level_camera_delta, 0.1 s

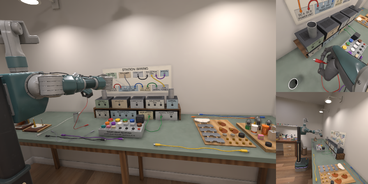R -485 273 1158, -34 88 34, 93 26 26, 0, tips 18 35 106, 22 55 107, 7 46 62, -10 44 55, -23 42 50. Base. Camera 529, -1 21 98, 100 6 0

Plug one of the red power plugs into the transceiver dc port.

R543533504499511503499t504510494i499490493m500500500r500500500l500500500 B500500500
